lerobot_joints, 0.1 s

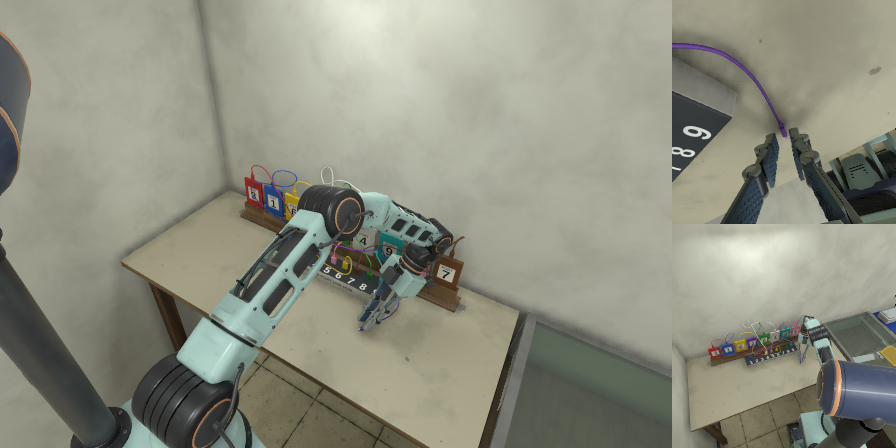R joints -11 63 -22 68 28 87 4, 506 44 37, -53 20 -83, -35 -94 0, 19. Torso joints 346. Base. Camera -33 -328 865, 57 53 -62, 70 -71 3
{"j1.pos": -11.0, "j2.pos": 63.3, "j3.pos": -22.1, "j4.pos": 68.3, "j5.pos": 28.1, "j6.pos": 87.0, "j7.pos": 4.2, "grip.pos": 14, "t1.pos": 346.2, "forward.pos": 0.0, "left.pos": 0.0, "turn_left.pos": 0.0}

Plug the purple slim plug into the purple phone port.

{"j1.pos": -11.2, "j2.pos": 63.9, "j3.pos": -21.8, "j4.pos": 69.1, "j5.pos": 28.1, "j6.pos": 85.3, "j7.pos": 3.7, "grip.pos": 14, "t1.pos": 346.2, "forward.pos": 0.1, "left.pos": 0.1, "turn_left.pos": 0.0}
